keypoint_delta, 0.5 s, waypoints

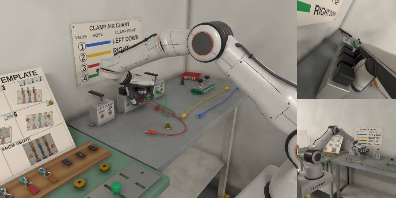R -34 451 1074, 13 96 24, 68 -26 68, 0, tips 17 54 153, 26 79 157, 9 64 89, -14 61 80, -31 60 72. Base. Camera 479, 0 38 93, 100 0 0

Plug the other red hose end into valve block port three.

R498500500510500494510500494t500499500i500500501m500500500r500500500l501499500 B501500501
